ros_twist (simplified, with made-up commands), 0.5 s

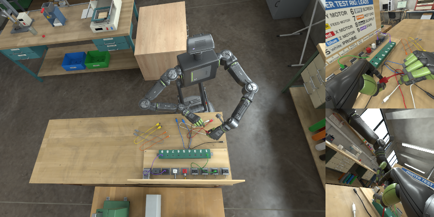R 442 -108 142, 64 38 -67, 57 36 74, 13, tips 15 27 124, 15 67 126, 6 43 74, -10 40 66, -21 39 59. L 517 -85 152, -41 -26 -87, -58 81 3, 3, tips 16 -34 125, 16 -59 126, 7 -45 63, -10 -43 56, -22 -42 51. Base. Camera 886 -349 1492, -46 -1 -89, 26 96 -15

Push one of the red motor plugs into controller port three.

right_twist: {linear: {x: 0.027, y: 0.028, z: -0.046}, angular: {x: 0.00, y: 0.00, z: -0.03}}
right_gripper: {position: 0.013}
right_thumb: {thumb_x: 0.000, thumb_y: 0.000, thumb_z: 0.000}
right_index: {index_x: 0.000, index_y: -0.002, index_z: 0.000}
right_middle: {middle_x: 0.000, middle_y: 0.000, middle_z: 0.000}
right_ring: {ring_x: 0.000, ring_y: 0.000, ring_z: 0.000}
right_little: {little_x: 0.000, little_y: 0.000, little_z: 0.000}
left_twist: {linear: {x: -0.044, y: 0.017, z: -0.111}, angular: {x: -0.33, y: 0.45, z: 0.09}}
left_gripper: {position: 0.000}
left_thumb: {thumb_x: 0.000, thumb_y: 0.000, thumb_z: 0.000}
left_index: {index_x: 0.000, index_y: 0.000, index_z: 0.000}
left_middle: {middle_x: 0.000, middle_y: 0.000, middle_z: 0.000}
left_ring: {ring_x: 0.000, ring_y: 0.000, ring_z: 0.000}
left_little: {little_x: 0.000, little_y: 0.000, little_z: 0.000}
cmd_vel: {linear: {x: 0.000, y: 0.000}, angular: {z: 0.000}}
